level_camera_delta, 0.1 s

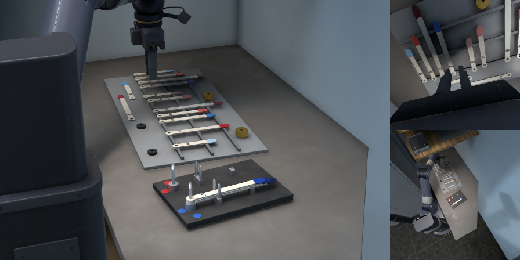R -113 563 1501, 0 100 0, 28 0 -96, 21. Base. Camera 1402, 0 43 90, 100 1 0

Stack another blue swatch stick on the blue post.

R498503511500500500500 B500500500
